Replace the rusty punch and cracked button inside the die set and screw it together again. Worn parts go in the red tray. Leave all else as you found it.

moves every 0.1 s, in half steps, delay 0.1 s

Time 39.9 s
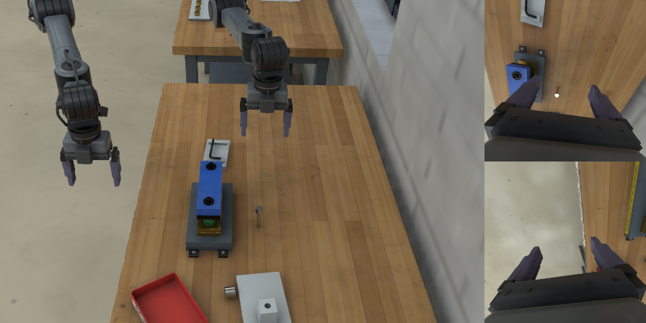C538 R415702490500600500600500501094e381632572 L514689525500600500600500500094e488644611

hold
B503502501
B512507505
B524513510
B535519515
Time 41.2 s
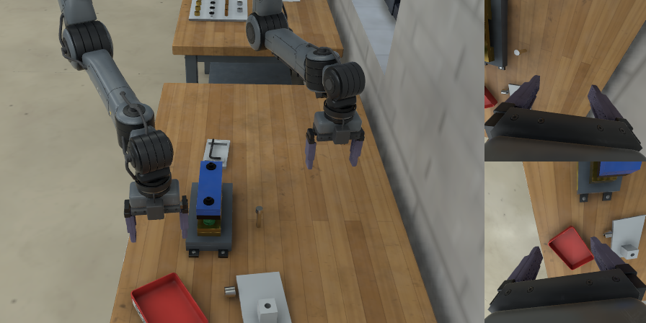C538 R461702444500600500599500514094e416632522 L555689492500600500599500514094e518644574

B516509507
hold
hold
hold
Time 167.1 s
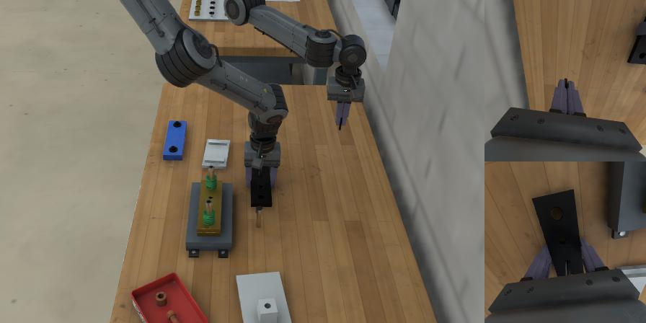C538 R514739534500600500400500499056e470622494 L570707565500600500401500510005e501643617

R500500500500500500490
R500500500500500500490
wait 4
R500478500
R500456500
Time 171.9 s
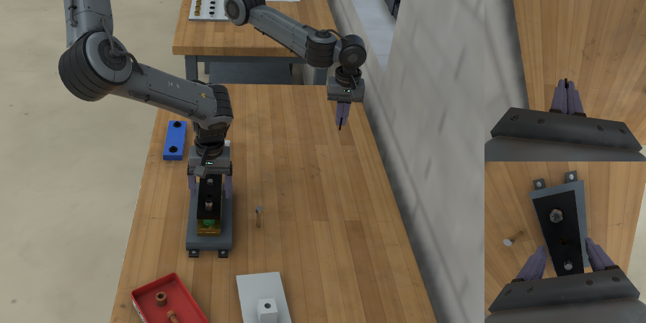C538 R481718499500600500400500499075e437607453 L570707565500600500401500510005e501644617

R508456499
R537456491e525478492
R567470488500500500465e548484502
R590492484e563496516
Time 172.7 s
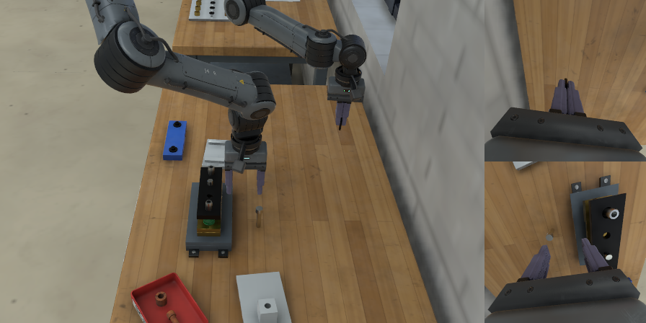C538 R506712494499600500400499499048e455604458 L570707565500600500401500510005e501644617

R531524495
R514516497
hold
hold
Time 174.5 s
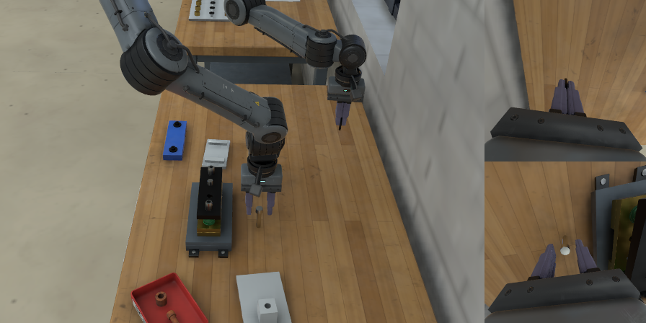C538 R511726493500600500400500499039e459610466 L570707565500600500401500510005e501644617

hold
hold
hold
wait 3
R500476500
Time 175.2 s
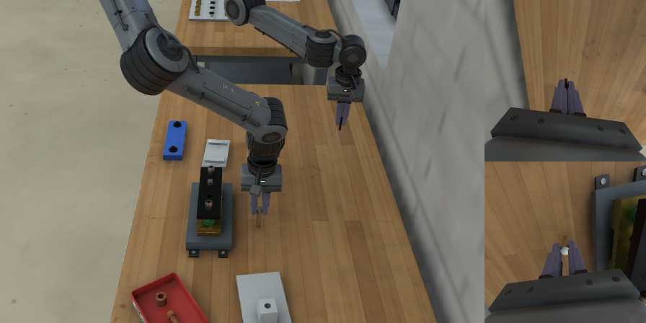C538 R511726493500600500400500499017e459610466 L570707565500600500401500510005e501644617

R496450500
R490438497
R478436500e481466464
R458430502
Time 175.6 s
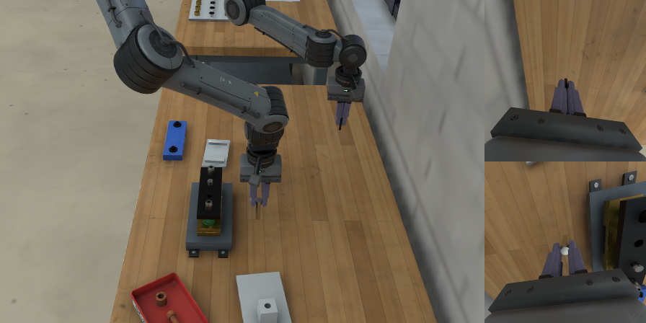C538 R510715493500600500400500499017e456604459 L570707565500600500401500510005e501643617

R438426500
R418432501
R407442502
R413460502
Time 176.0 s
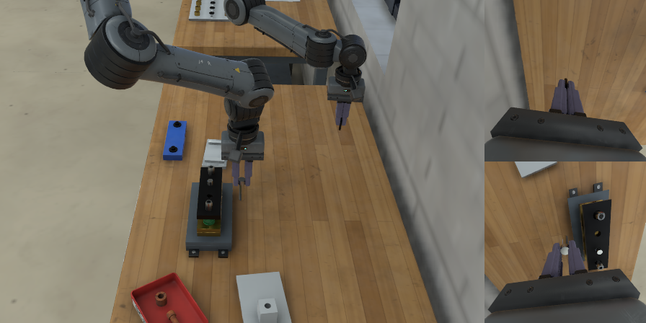C538 R495700493500600500400500499017e442597449 L570707564500600500401500510005e501643617

R428480502
R454508500
R478528500
R492522501
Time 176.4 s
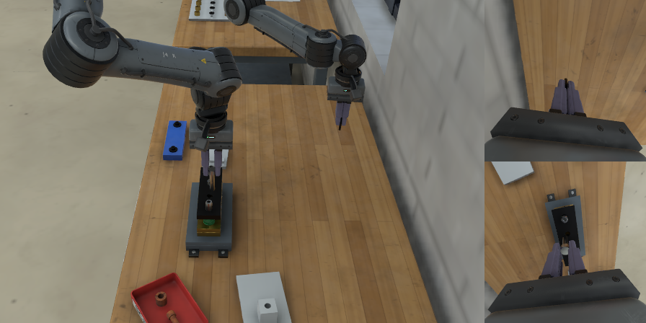C538 R481698493500600500400500499017e433597447 L569707564500600500401500510005e501643617

hold
hold
R502500500
hold
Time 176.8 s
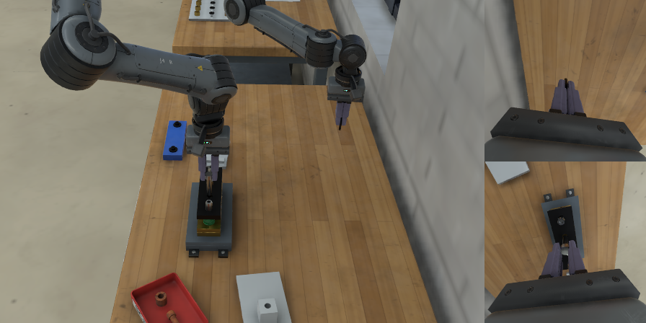C538 R481700494500600500400500499017e433597447 L570707565500600500401500510005e501643617

R502504500
R500506502498500498500
R500506502
R498506500
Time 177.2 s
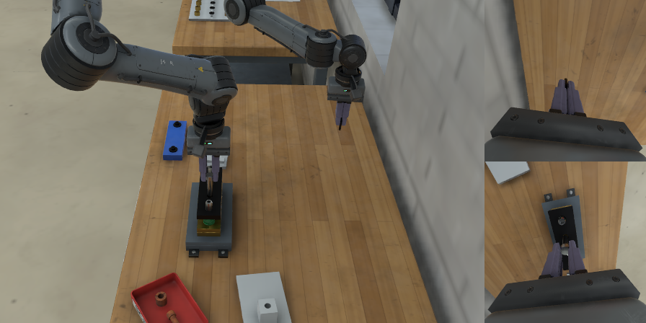C538 R481701494501600499400501499017e433598448 L570707565500600500401500510005e501643617

R500508500
R500508500
hold
hold
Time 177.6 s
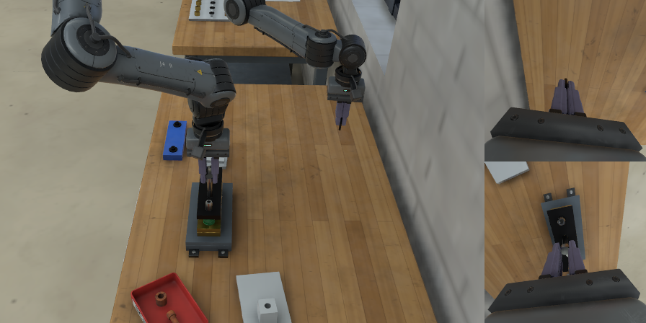C538 R481702494500600499400500499017e433599448 L570707565500600500401500510005e501643617

hold
R500518500
R500538500e507512507
R500544500
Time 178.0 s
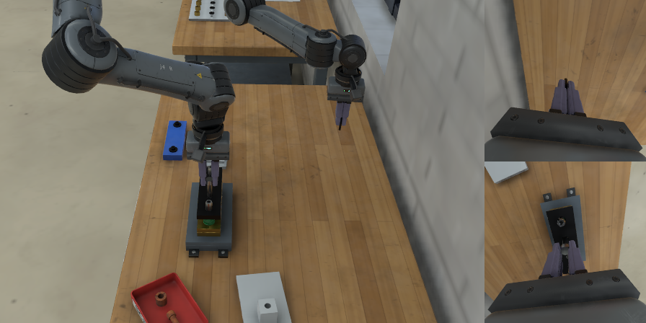C538 R481706494500600499400500499017e433600449 L570707565500600500401500510005e501644617

R502540500
R500532500
R500522500
R500510500
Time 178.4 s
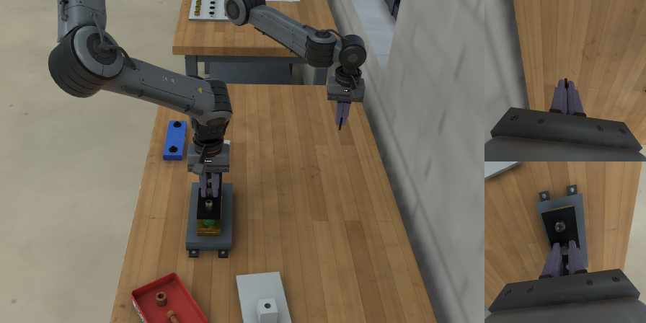C538 R481714494500600499400500499017e434603451 L570707565500600500401500510005e501644617

R500502500
hold
hold
R500502500500500500517
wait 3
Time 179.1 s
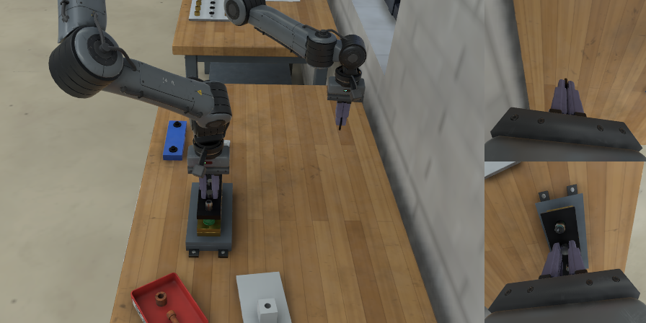C538 R481714494500600499400500499024e434604451 L570707565500600500401500510005e501644617

hold
hold
R500488502
R500470504
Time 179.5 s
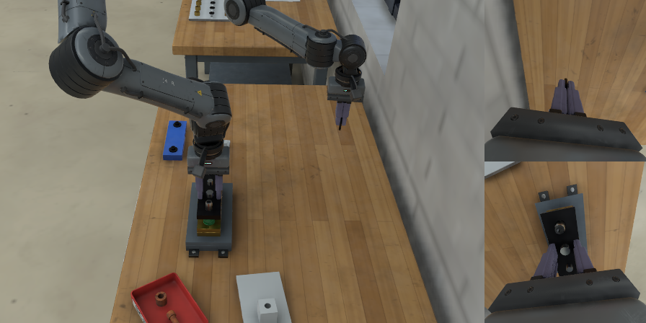C538 R481714494500600499400500499034e434603451 L570707565500600500401500510005e501644617

R495462516
R487468537
R478478564500500500540
R468490591500500500540
